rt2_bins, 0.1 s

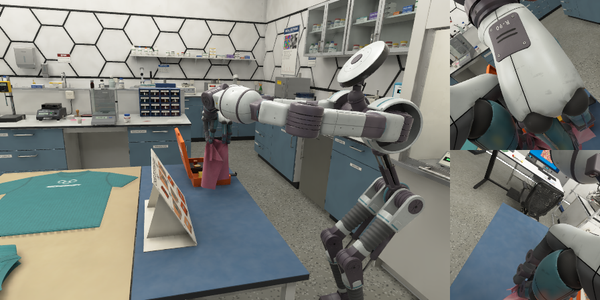R 748 -85 1089, 0 1 -100, 2 100 1, 0, tips 20 51 153, 34 64 155, 9 69 154. L 828 -85 1090, 1 -2 -100, -21 98 -2, 0, tips 22 -46 153, 34 -62 154, 10 -62 155. Base. Camera 903 1322 1445, -10 -95 -28, -99 10 3

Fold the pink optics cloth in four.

0 133 139 138 128 128 126 255 128 128 128 128 128 128 128 128 128 133 138 138 128 128 128 255 128 128 128 128 128 128 128 128 128 128 128 128
